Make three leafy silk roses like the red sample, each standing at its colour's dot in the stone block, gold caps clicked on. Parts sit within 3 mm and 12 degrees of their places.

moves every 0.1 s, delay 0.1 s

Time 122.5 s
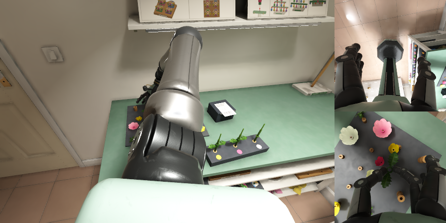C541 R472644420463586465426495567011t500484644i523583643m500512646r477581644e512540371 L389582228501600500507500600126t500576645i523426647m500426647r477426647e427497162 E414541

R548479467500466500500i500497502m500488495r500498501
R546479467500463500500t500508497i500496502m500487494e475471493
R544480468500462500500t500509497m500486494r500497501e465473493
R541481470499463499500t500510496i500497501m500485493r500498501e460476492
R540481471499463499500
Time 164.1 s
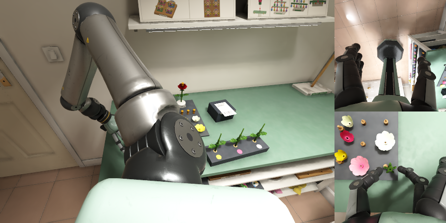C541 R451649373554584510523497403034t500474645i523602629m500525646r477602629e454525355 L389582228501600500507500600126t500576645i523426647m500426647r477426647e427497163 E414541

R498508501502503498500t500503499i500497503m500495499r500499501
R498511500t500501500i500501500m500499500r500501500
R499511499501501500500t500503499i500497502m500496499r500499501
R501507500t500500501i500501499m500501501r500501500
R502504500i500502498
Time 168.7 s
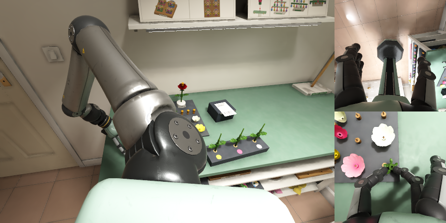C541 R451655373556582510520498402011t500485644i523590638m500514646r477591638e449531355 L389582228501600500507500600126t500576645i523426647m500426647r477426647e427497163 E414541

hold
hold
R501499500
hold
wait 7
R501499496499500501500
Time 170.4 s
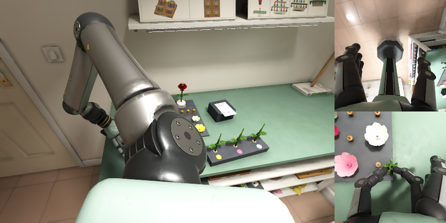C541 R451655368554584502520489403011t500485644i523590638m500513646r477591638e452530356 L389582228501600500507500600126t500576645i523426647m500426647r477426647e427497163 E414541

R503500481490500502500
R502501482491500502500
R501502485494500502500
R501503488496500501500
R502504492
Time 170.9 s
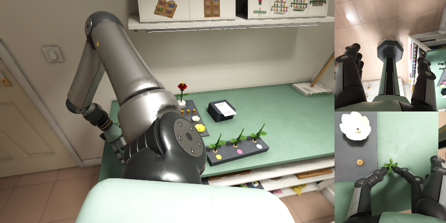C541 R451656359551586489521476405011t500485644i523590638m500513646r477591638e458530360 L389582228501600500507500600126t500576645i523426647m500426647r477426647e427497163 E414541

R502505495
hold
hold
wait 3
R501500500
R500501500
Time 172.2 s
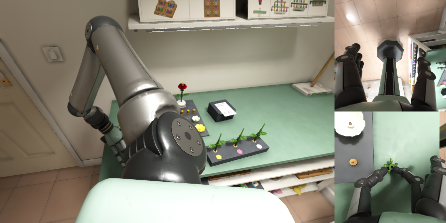C541 R451659358551585488521475405011t500485644i523590638m500513646r477591638e457532360 L389582228501600500507500600126t500576645i523426647m500426647r477426647e427497163 E414541

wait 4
R501500499
hold
R501499499
hold
hold
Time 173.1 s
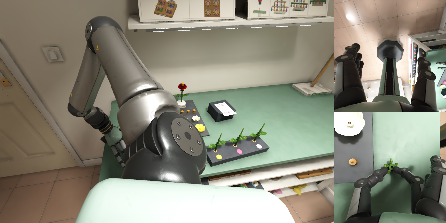C541 R451659358551585488521475405010t500485644i523590638m500513646r477591638e457533360 L389582228501600500507500600126t500576645i523426647m500426647r477426647e427497163 E414541

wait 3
Rt500501500m500496499
Rm500498499
Rt500500499m500501500
Rt500499500
Rm500501500
Rt500498500m500501500
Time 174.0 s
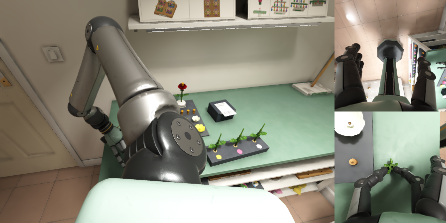C541 R451659358551585488521475405012t500485644i523590638m500514646r477591638e457532360 L389582228501600500507500600126t500576645i523426647m500426647r477426647e427497163 E414541

Rt500497500m500502500
Rt500493500i500502499m500507500r500501499
Rt500488501i500507495m500509501r500506496
Rt500486501i500509494r500509494
R500499500t500486501i500508494r500508494
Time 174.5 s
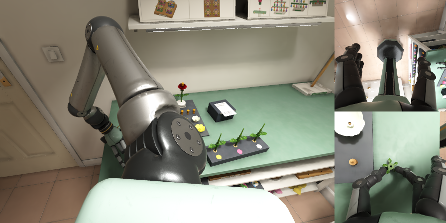C541 R451659358551585488521475405021t500481643i523593637m500520646r477593637e457532360 L389582228501600500507500600126t500576645i523426647m500426647r477426647e427497163 E414541

Rt500487501i500505495m500502500r500505496
Rt500489502i500503497m500502500r500503497
R501500500
R501499500r500503497
Rr500504496
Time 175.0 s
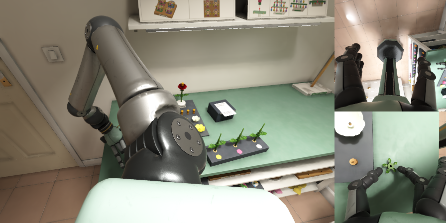C541 R451658358551585489521475405034t500473644i523601630m500525647r477600632e457532360 L389582229501600500507500600126t500576645i523426647m500426647r477426647e427497163 E414541

R501499500t500493502r500504496
Rt500494502
Rt500495502
Rt500496502
Rt500497502
Rt500498501
R502499499t500498501
R502496499500501501500t500498501
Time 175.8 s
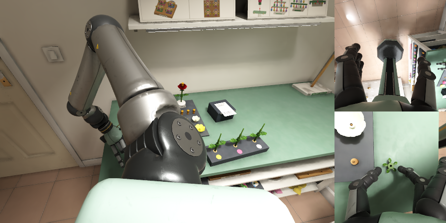C541 R451658358551585489521475405037t500471646i523602629m500525647r477600632e457532360 L389582229501600500507500600126t500576645i523426647m500426647r477426647e427497163 E414541

R503491499503501504500t500499500
R503486498506501508500t500502499
R503483497508501511500t500504499
R503483497510502512500
R502487498508502509500
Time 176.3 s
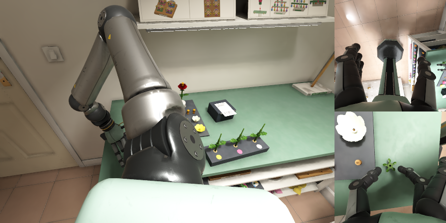C541 R452653358541591495522485404037t500471646i523602629m500525647r477600632e468526363 L389582228501600500507500600126t500576645i523426647m500426647r477426647e427497163 E414541

R501492498505501506500
R500496499503500504500
hold
hold
hold
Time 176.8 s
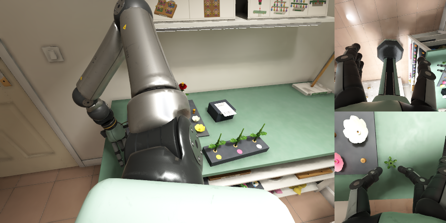C541 R452649358530595503521496402035t500473646i523602629m500525647r477600632e476522364 L389582228501600500507500600126t500576645i523426647m500426647r477426647e427497163 E414541

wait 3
R501489499
R502482499500499501500
R504489498500496506500
R507501497500493509500
R505509497500494507500
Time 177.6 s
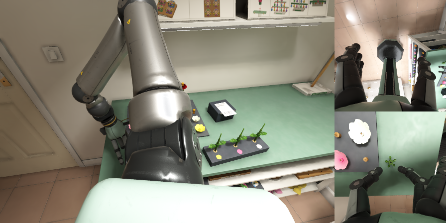C541 R452645358527596504524497403035t500473646i523602629m500525647r477600632e482519363 L389582228501600500507500600126t500576645i523426647m500426647r477426647e427497163 E414541

R502511498
R501508499
R500503499
hold
R501499499
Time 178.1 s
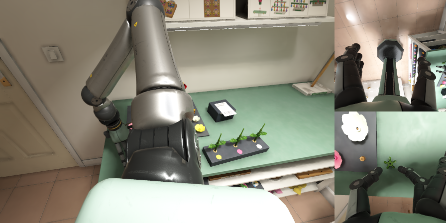C541 R453650357521598505529498404035t500473646i523602629m500525647r477600632e484521365 L389582228501600499507500600126t500576645i523426647m500426647r477426647e427497163 E414541

hold
hold
hold
hold
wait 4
R501504499
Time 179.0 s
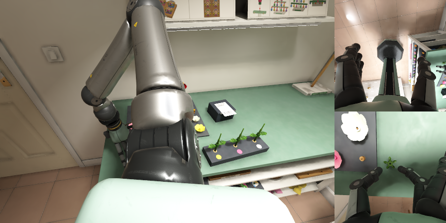C541 R453650357521598505529498404035t500473646i523602629m500525647r477600632e484521365 L389582228501600500507500600126t500576645i523426647m500426647r477426647e427497163 E414541

R501509499500499501500
R501514499
R501516499500499500500
R501516499
R501512500
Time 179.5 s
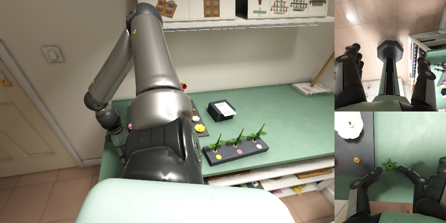C541 R453656357520598504531498405035t500473646i523602629m500525647r477600632e483526367 L389582228501600500507500600126t500576645i523426647m500426647r477426647e427497163 E414541

R501508499
R501503499
hold
R501501499
Rt500501499
hold
Rt500502500m500498500r500503497
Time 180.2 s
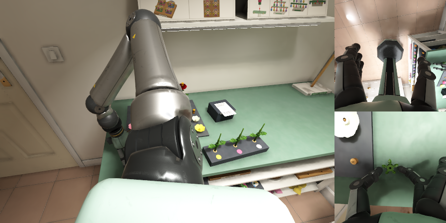C541 R453660357520598505530499405034t500473645i523602629m500525647r477600632e482530368 L389582228501600500507500600126t500576645i523426647m500426647r477426647e427497163 E414541

R501500498t500504500m500495500
hold
Rt500505500m500495500r500503497
Rt500505500m500495500
Rt500505500m500495500
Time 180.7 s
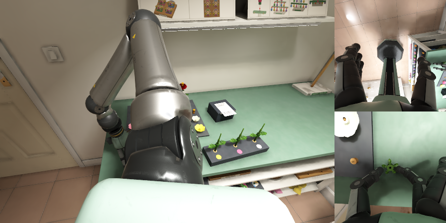C541 R453660357520598505530499405027t500476645i523602629m500520647r477599632e482530368 L389582228501600500507500600126t500576645i523426647m500426647r477426647e427497163 E414541

R501499498t500505500m500495500
Rt500505500m500495500
R501500499t500501500m500498500
Rt500503499i500498502m500494498r500502498
Ri500496504r500500499
Rt500505499i500495505m500493498r500499501
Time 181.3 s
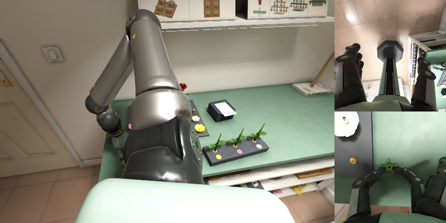C541 R452660357520598505531498405020t500478645i523602630m500516647r477598633e482530368 L389582228501600500507500600126t500576645i523426647m500426647r477426647e427497163 E414541

Ri500494505m500494498
Ri500497502r500501499
hold
R502499499i500498501
R502496499i500496503r500498502
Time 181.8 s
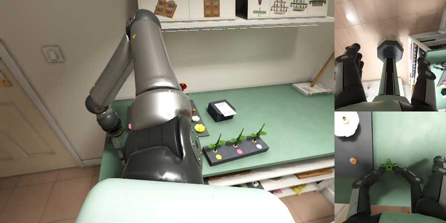C541 R452660357520598505531499405019t500479645i523595635m500515647r477596635e482530368 L389582228501600500507500600126t500576645i523426647m500426647r477426647e427497163 E414541

R502490499
R501482499
R502474499i500498501r500499500
R506462499r500501499
R511451499r500500499
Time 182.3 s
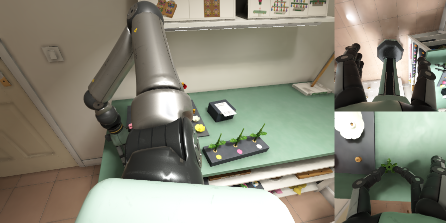C541 R453653357520598505531498405019t500479645i523591638m500515647r477594636e484524366 L389582228501600500507500600126t500576645i523426647m500426647r477426647e427497163 E414541

R516444499r500497502
R519443498
R519443498e541468475
R519442499e551486484
R517447499499500500500e550500492
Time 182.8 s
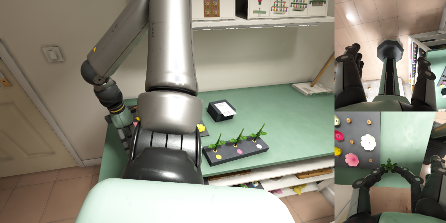C541 R461624357520598505531499405019t500479645i523591638m500515647r477592638e502502354 L389582228501600500507500600126t500576645i523426647m500426647r477426647e427497163 E414541

R515456499e535497489
R511467499
R507478499
R503488499
R502494499
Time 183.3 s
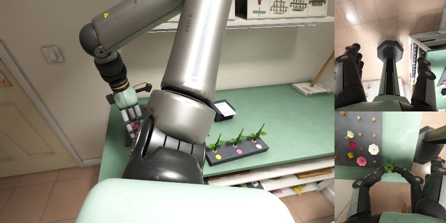C541 R467603357519598505531499405019t500479645i523591638m500515647r477591638e520499347 L389582228501600500507500600126t500576645i523426647m500426647r477426647e426497163 E414541

hold
hold
hold
hold
B501500499
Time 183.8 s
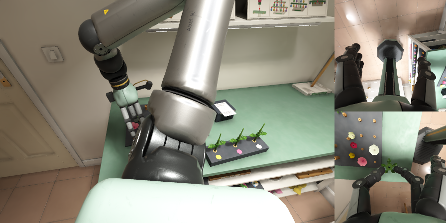C541 R468602357520598505531498405019t500479645i523591638m500515647r477591638e521498346 L389582228501600500507500600126t500576645i523426647m500426647r477426647e427497163 E414541

B505503491
B513508476
B523513460
B532518446
B537520438
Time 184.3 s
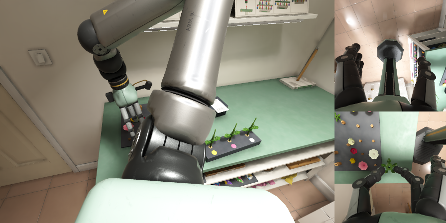C541 R467602357520598505531498405019t500479645i523591638m500515647r477591638e518498347 L388582228500600500507500600126t500576645i523426647m500426647r477426647e428497162 E414541

B539522432
B539521432
B536520437
B531516447
B523513459
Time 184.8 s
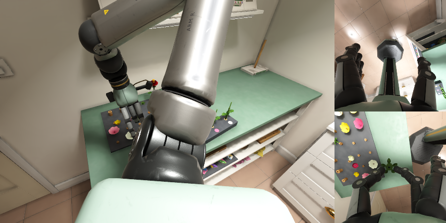C541 R468602357520598505531498405019t500479645i523591638m500515647r477591638e521498348 L389582229501600500507500600126t500576645i523426647m500426647r477426647e430497163 E414541

B513507477
hold
hold
hold
hold
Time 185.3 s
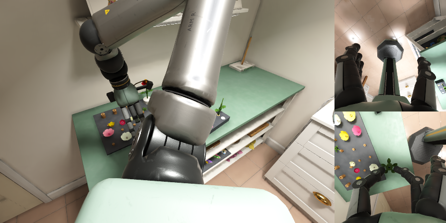C541 R468602357520598505531498405019t500479645i523591638m500515647r477591638e521498346 L389582229501600499507500600126t500576645i523426647m500426647r477426647e427497163 E414541

hold
hold
hold
hold
R512500505500503500500 L502499499
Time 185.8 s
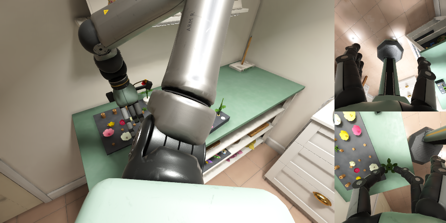C541 R468602357520598505531498405019t500479645i523591638m500515647r477591638e521498346 L389582228501600500507500600126t500576645i523426647m500426647r477426647e427497163 E414541

R522502513500507500500
R535506523500516500500
R547512530500524500500
R553516534501531500500
R555516535501536500500
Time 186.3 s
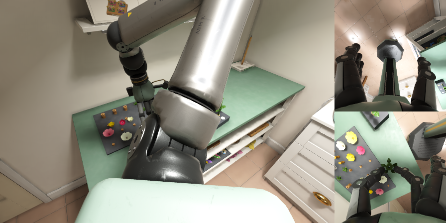C541 R484606368520598498503498400019t500479645i523591638m500515647r477591638e530500344 L389582228501600500507500600126t500576645i523426647m500426647r477426647e427497163 E414541

R556516535501537500500
R556516535501535499500
R552515532501529499500
R545513527501520499500
R534509520501511499500
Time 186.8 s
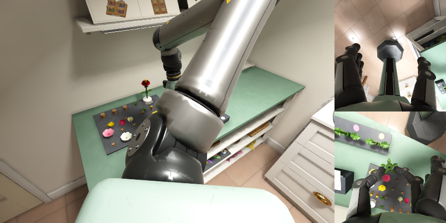C541 R510615385516598488448498415019t500479645i523591638m500515647r477591638e540507343 L388582228501600500507500600126t500576645i523426647m500426647r477426647e426497163 E414541

R523505513
R511502507501501500500
R504500502
hold
hold
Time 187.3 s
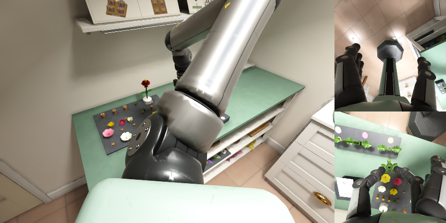C541 R520618392515598487439499420019t500479645i523591638m500515647r477591638e541509344 L388582228501600500507500600126t500576645i523426647m500426647r477426647e426497163 E414541

hold
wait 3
R508500493
R515501487
R518501485501500500500
R516501487
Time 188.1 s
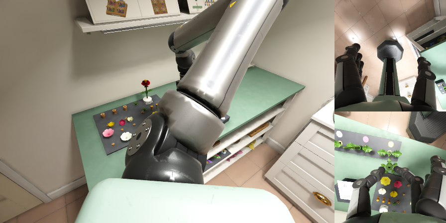C541 R524618388516598487439499420019t500479645i523591638m500515647r477591638e543508341 L388582228501600500507500600126t500576645i523426647m500426647r477426647e426497163 E414541

R511501491501500499500e509502493
R506500495e508505498
hold
hold
hold
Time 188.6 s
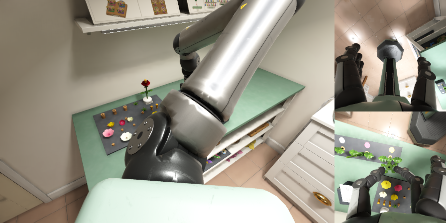C541 R528619385517598488440501420019t500479645i523591638m500515647r477591638e548509338 L388582228501600500507500600126t500576645i523426647m500426647r477426647e426497163 E414541

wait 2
R501501499
R501502499
R501503499
R501504499
R501505499
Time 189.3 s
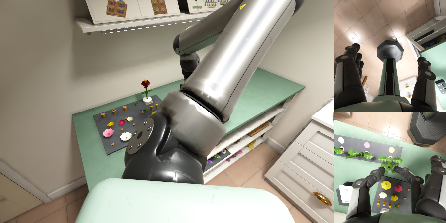C541 R528620385517598488439501420019t500479645i523591638m500515647r477591638e548509338 L388582228501600500507500600126t500576645i523426647m500426647r477426647e426497163 E414541

R500505499
R500505499
R501504499
R501504499
R501505499
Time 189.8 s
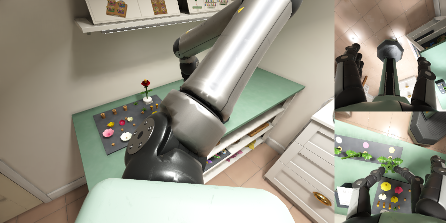C541 R528623385517598488439501420019t500479645i523591638m500515647r477591638e548511340 L388582228501600500507500600126t500576645i523426647m500426647r477426647e426497163 E414541

R501505499
R501504499
R501504499
R501504498
R501504498
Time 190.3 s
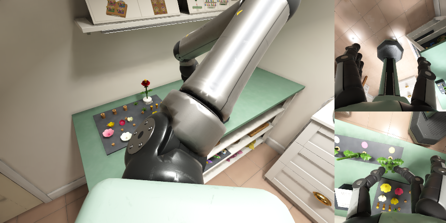C541 R528626386517598488439501420019t500479645i523591638m500515647r477591638e548512341 L388582228501600500507500600126t500576645i523426647m500426647r477426647e426497163 E414541

R501505499
R501505499
R500504499
R500502499
hold
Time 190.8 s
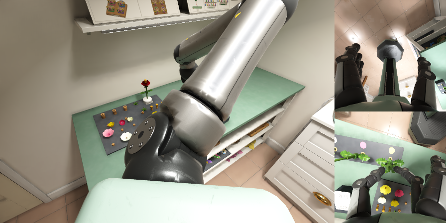C541 R528629385517598488439501420019t500479645i523591638m500515647r477591638e548514342 L388582228501600500507500600126t500576645i523426647m500426647r477426647e426497163 E414541

hold
Rt500503499m500496499
Rt500501500m500499500
Rt500499500m500501500
hold
Rt500499500
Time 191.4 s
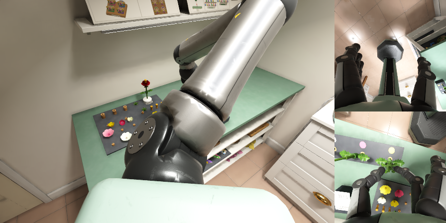C541 R528629385517598488439501420020t500479646i523591638m500516647r477591638e548514342 L388582228501600500507500600126t500576645i523426647m500426647r477426647e426497163 E414541

Rt500499500m500501500
Rt500496500m500503500
Rt500493499i500504497m500509499r500504497
Rt500495499i500508495r500507495
Rt500498500i500509494m500505500r500509493
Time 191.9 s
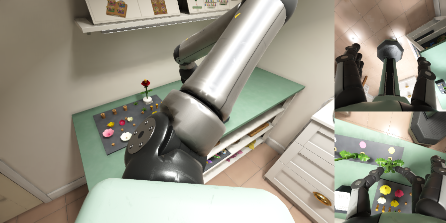C541 R528629385517598488439501420028t500475646i523591638m500520647r477592638e548514342 L388582228501600500507500600126t500576645i523426647m500426647r477426647e426497163 E414541

Ri500507495m500502500r500507494
Rt500501500i500504497r500505496
hold
hold
R501487499i500502498
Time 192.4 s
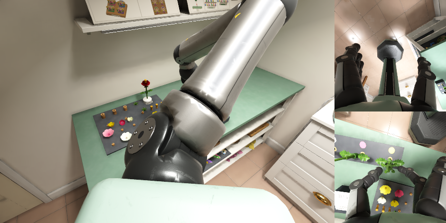C541 R528629385517598488439501420035t500473645i523601631m500525647r477603629e548514342 L388582228501600500507500600126t500576645i523426647m500426647r477426647e426497163 E414541

R499476501500499500500
R487474509500494500500
R473481519499487499500
R461497529498480497500i500503497
R454512534498474496500
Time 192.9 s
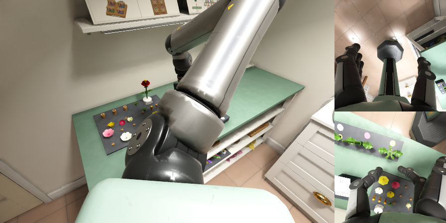C541 R520620392519598490451501413035t500473645i523601631m500525647r477602629e542510344 L388582228501600500507500600126t500576645i523426647m500426647r477426647e426498163 E414541

R452519535498469496500
R453518534499466495500
R454517532500464495500e454522528
R455516531501464495500e459525523
R454516533502465495500
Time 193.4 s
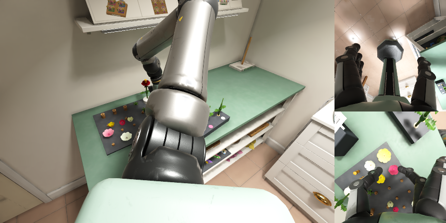C541 R497629408530595499503499400035t500473645i523601631m500525647r477602629e517518362 L389582228501600500507500600126t500576645i523426647m500426647r477426647e427497162 E414541

R453518534502465495500
R453518534502467496500
R454517533503471496500
R463514527503479497500
R473512520503487499500
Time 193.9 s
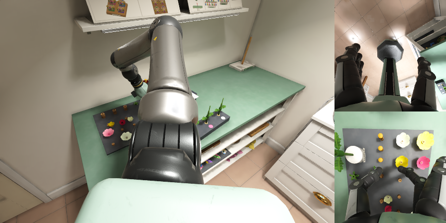C541 R469640428532592522563497422035t500473645i523601631m500525647r477602629e497534371 L389582228501600500507500600126t500576645i523426647m500426647r477426647e427497162 E414541

R478510516503490500500
R487512511502494500500e483515502
R494514505e484507500
R497510501501499501500e488503500
R499503499e495501500
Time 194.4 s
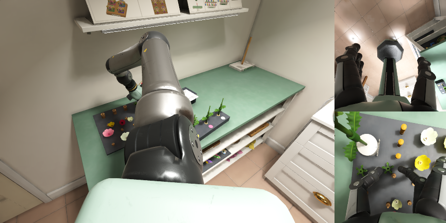C541 R461648435530591527572498430035t500473645i523601631m500525647r477602629e488544373 L389582228501600500507500600126t500576645i523426647m500426647r477426647e427497162 E414541

Re498500500
hold
R501498499500500500500
hold
hold
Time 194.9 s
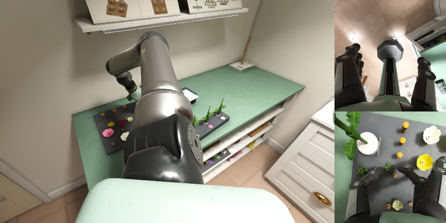C541 R460648435529592528572498431035t500473645i523601631m500525647r477602629e487544373 L389582228501600500507500600126t500576645i523426647m500426647r477426647e427497162 E414541

hold
hold
R502498498
R503497498
hold
hold
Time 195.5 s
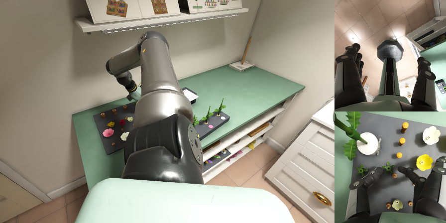C541 R461648435529592528572498431035t500473645i523601631m500525647r477602629e487544373 L389582228501600500507500600126t500576645i523426647m500426647r477426647e427497162 E414541

hold
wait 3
R501496492499512502500
R501493485498525504500
R502493484497532505500
R502494485497535505500e481498496
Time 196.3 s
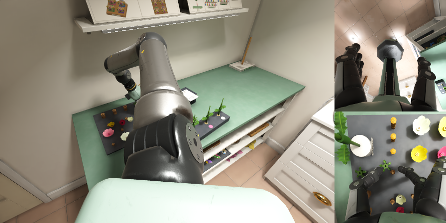C541 R461647431531593518553499415035t500473645i523601631m500525647r477602630e486545373 L389582228501600500507500600126t500576645i523426647m500426647r477426647e427497162 E414541

R503494487498535506500e483496497
R502493488499536506500e489495497
R502494490500535506500e496499499
R502494493500535506500e501501500
R502495500501536506500e500505501
